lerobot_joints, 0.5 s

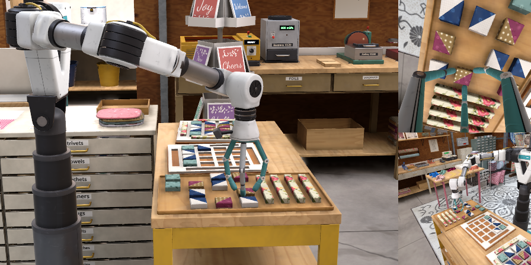R joints 89 39 -111 88 89 -68 -36, 635 -234 26, 0 0 -100, 7 100 0, 51, tips 0 -32 199, 28 16 200, -28 16 200. Torso joints 403. Base. Camera 659 -1818 605, -9 96 -25, 100 9 -1
{"j1.pos": 89.2, "j2.pos": 38.7, "j3.pos": -110.7, "j4.pos": 88.4, "j5.pos": 88.8, "j6.pos": -68.2, "j7.pos": -35.6, "grip.pos": 29, "thumb_x.pos": 0.0, "thumb_y.pos": -32.4, "thumb_z.pos": 199.3, "index_x.pos": 27.7, "index_y.pos": 15.9, "index_z.pos": 199.9, "middle_x.pos": -27.8, "middle_y.pos": 15.7, "middle_z.pos": 199.7, "t1.pos": 403.1, "forward.pos": 0.0, "left.pos": 0.0, "turn_left.pos": 0.0}

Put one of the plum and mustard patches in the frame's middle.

{"j1.pos": 90.5, "j2.pos": 39.3, "j3.pos": -110.1, "j4.pos": 89.5, "j5.pos": 89.4, "j6.pos": -69.7, "j7.pos": -35.3, "grip.pos": 20, "thumb_x.pos": 0.0, "thumb_y.pos": -27.3, "thumb_z.pos": 198.3, "index_x.pos": 19.4, "index_y.pos": 11.8, "index_z.pos": 197.8, "middle_x.pos": -20.5, "middle_y.pos": 11.7, "middle_z.pos": 197.6, "t1.pos": 403.1, "forward.pos": 0.0, "left.pos": 0.0, "turn_left.pos": 0.0}
